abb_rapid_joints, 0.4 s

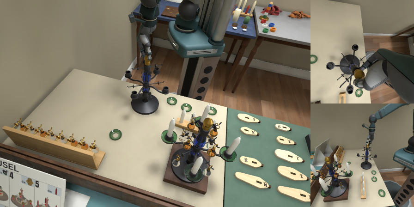R joints -45 11 109 59 123, 367 341 296, -13 59 -80, 18 -78 -60, 15, tips 14 25 124, 15 66 125, 7 45 63. Torso joints 651. Base. Camera 539 1039 785, -21 -64 -73, -97 23 8
MoveAbsJ [-45.5,11.4,109.4,59.1,122.7], vmax, fine, tool0;
g_MoveTo 15.2;
Set_thumb [14.2,25.3,124.2];
Set_index [15.1,66.4,125.2];
Set_middle [6.7,44.6,62.6];
Set_torso [651.4];
Set_base [0.0,0.0,0.0];

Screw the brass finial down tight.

MoveAbsJ [-48.8,10.5,110.4,59.3,164.7], vmax, fine, tool0;
g_MoveTo 0.0;
Set_thumb [18.0,39.3,120.2];
Set_index [16.8,54.2,121.5];
Set_middle [6.7,44.7,62.5];
Set_base [-0.2,0.0,0.0];
